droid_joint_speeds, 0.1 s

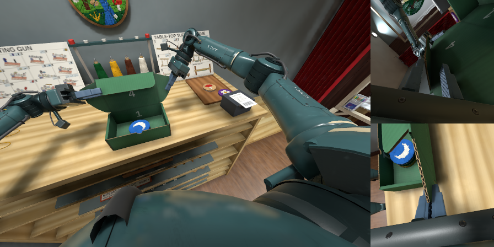R joints 89 30 -78 52 -64 87 -66, 605 -159 146, -3 58 -81, 100 -1 -5, 2. L joints 73 35 -74 57 -13 70 -56, 590 98 190, -1 -100 2, 80 -2 -59, 30. Torso joints 349. Base. Camera 104 -32 429, 65 -28 -71, -39 -92 0

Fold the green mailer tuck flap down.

[0.00, 0.00, 0.00, 0.00, 0.00, 0.00, 0.01, 0.97, 0.00, 0.14, -0.03, -0.15, 0.05, 0.27, 0.25, 0.73, 0.000, 0.000, 0.000, 0.00]
